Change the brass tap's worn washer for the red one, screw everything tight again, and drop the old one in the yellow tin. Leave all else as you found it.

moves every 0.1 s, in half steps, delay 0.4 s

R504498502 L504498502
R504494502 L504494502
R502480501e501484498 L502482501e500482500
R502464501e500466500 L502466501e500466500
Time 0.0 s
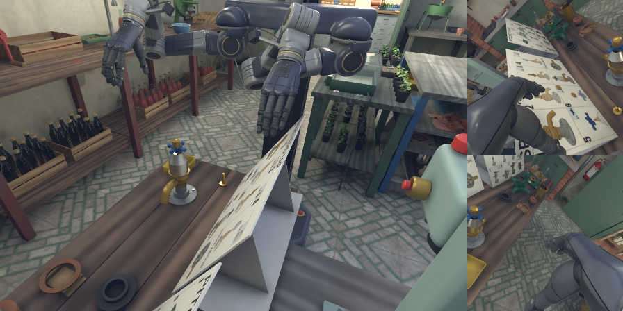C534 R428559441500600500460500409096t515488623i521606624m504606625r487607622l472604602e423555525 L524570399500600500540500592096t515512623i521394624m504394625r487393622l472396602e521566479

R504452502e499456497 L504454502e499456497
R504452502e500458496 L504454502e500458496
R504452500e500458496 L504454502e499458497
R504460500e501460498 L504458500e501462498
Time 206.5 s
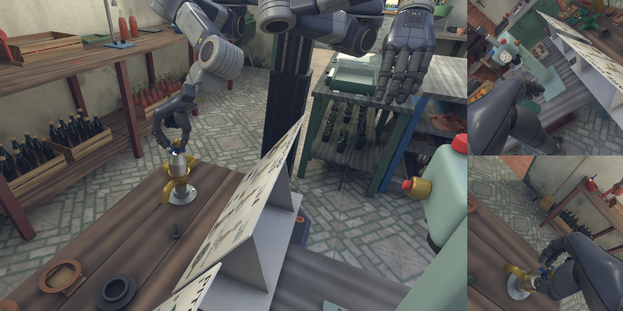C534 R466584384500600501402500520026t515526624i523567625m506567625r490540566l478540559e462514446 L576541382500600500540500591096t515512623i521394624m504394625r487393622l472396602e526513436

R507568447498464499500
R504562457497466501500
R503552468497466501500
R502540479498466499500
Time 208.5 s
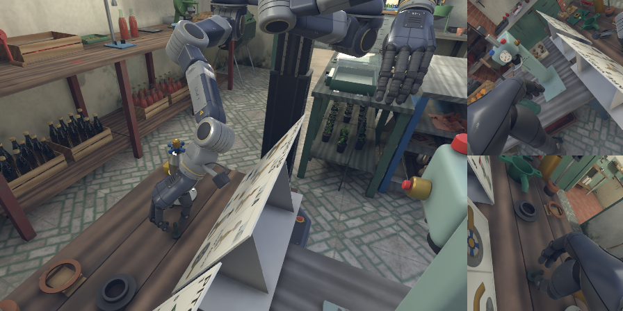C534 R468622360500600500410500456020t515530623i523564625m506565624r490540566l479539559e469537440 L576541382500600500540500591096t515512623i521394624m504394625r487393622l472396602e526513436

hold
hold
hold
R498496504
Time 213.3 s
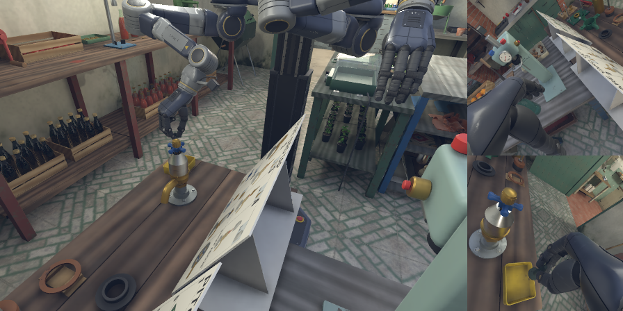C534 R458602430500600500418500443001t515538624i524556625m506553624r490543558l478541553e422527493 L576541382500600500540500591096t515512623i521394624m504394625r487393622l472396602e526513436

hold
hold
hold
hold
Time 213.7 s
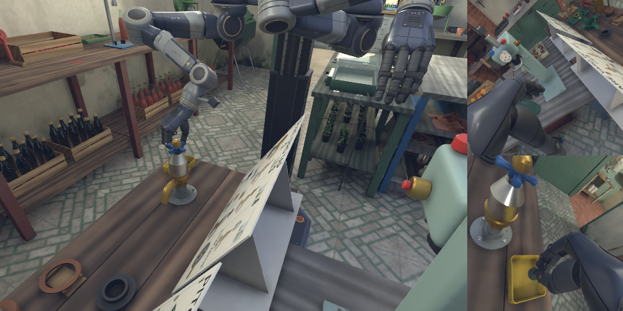C534 R457613430500600500419500441001t515538624i524556625m506553624r490543558l478541553e422535492 L576541382500600500540500591096t515512623i521394624m504394625r487393622l472396602e526513436

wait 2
R503516499
R501532498
R500534500
R502528501
R504520502e504512493
R502516501t500505499i499495499e501504494
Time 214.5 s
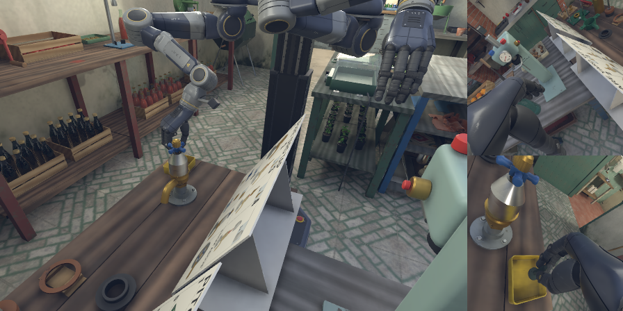C534 R457615430500600500419500441001t515538624i524556625m506553624r490543558l478541553e422536492 L576541382500600500540500591096t515512623i521394624m504394625r487393622l472396602e526513436

hold
hold
hold
Rt501504499i499497499m500499500
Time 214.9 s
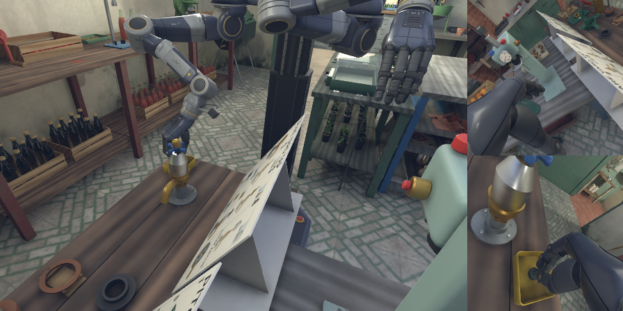C534 R457622430500600500419500441001t515538624i524556625m506553624r490543558l478541553e423540491 L576541382500600500540500591096t515512623i521394624m504394625r487393622l472396602e526513436

R503496504t500501500i500499500
Rt500499500i500501500m500501500
R502494501t500498500i500502500m500502500
R502486501t500497500i500504500m500504500
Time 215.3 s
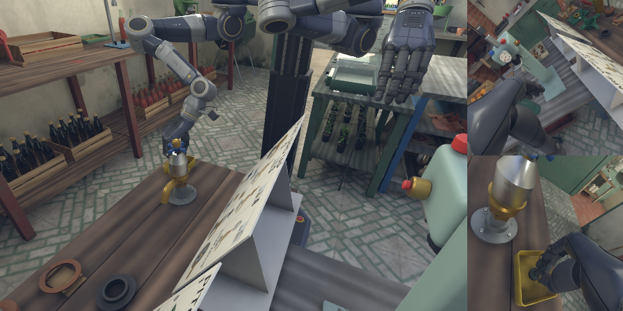C534 R457623430500600500419500441001t515538624i524555626m506553624r490543558l478541553e423540491 L576541382500600500540500591096t515512623i521394624m504394625r487393622l472396602e526513436

R502474501t500496500i500505500m500505500
R500456500t500489500i500512500m500513500r500500502l500498502
R496440503t500481500i500518500m500520501r500498506l500499504e495458511
R483422507t500475500i500524500m500525501e492440529 Le500500500
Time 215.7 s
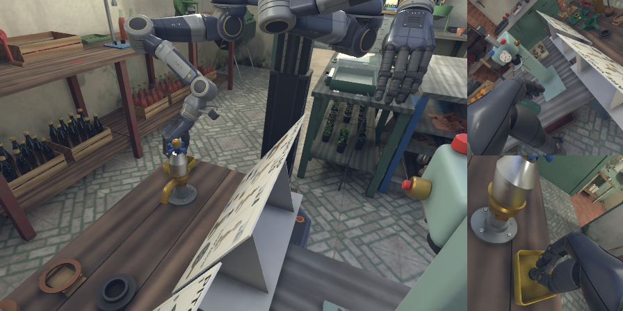C534 R457622430500600500419500441005t515536625i524557626m506555625r490543558l478541553e423539491 L576541382500600500540500591096t515512623i521394624m504394625r487393622l472396602e526513436

R469412509t500477499i500523499m500524500r500500503l501500502e490436551
R456416511r500500502l501500502e492436565
R451426513t500493500r500500502e499442569 Le500506496
R457444514r500499503l500500502e501456559
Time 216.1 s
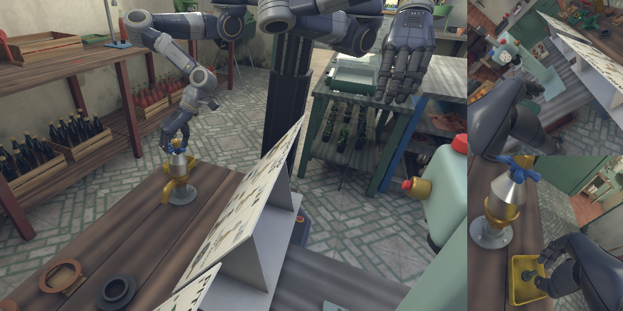C534 R457613430499600500419499441027t515526625i524568626m506567625r490542560l478540554e422534492 L576541382500600500540500591096t515512623i521394624m504394625r487393622l472396602e526513436

R468462511r500499501e502474544
R482480504r500499501e502486523
R496492500500500500500l501499501
hold
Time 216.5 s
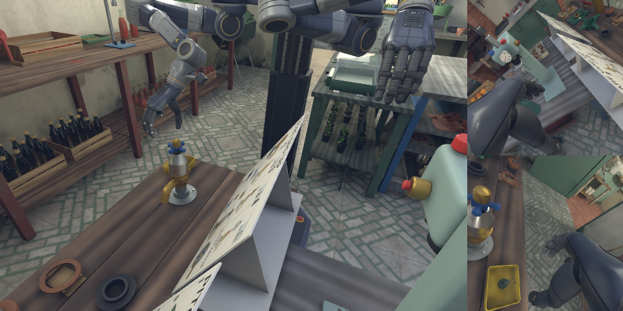C534 R446594433499600500419499441073t515503624i524591625m506591625r490541565l479540558e421518509 L576541382500600500540500591096t515512623i521394624m504394625r487393622l472396602e526513436

hold
hold
hold
R504500502
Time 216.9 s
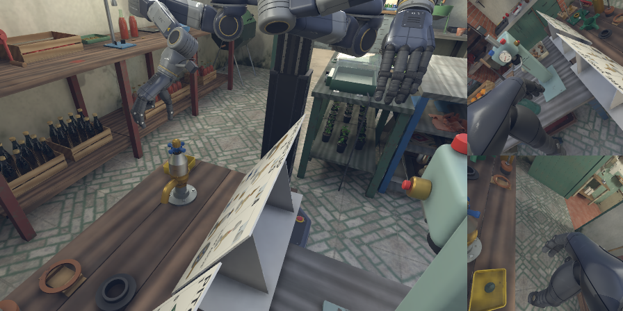C534 R443590433500600500419500441073t514503625i524591625m506591625r490540566l479539559e422516512 L576541382500600500540500591096t515512623i521394624m504394625r487393622l472396602e526513436

hold
R504500502
hold
hold
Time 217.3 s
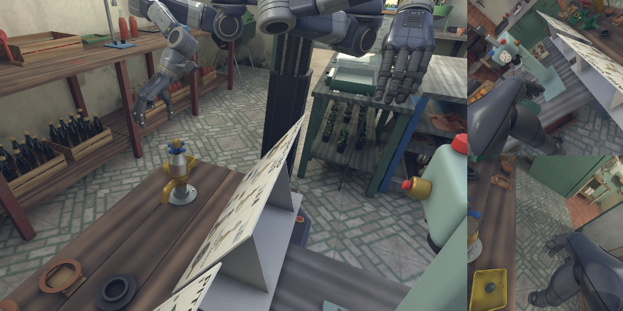C534 R443590433500600500419500441073t514503625i524591625m506591625r490540566l479539559e422516512 L576541382500600500540500591096t515512623i521394624m504394625r487393622l472396602e526513436

hold
hold
hold
hold
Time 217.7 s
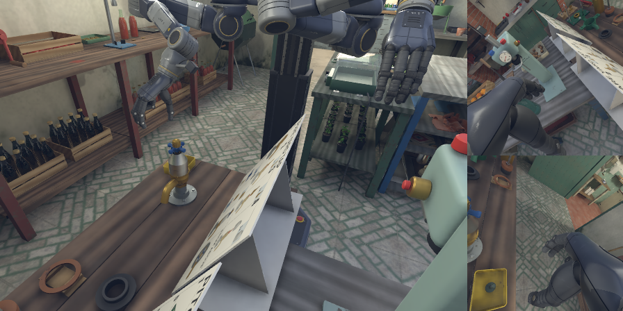C534 R443590433500600500419500441073t514503625i524591625m506591625r490540566l479539559e421517512 L576541382500600500540500591096t515512623i521394624m504394625r487393622l472396602e526513436

done
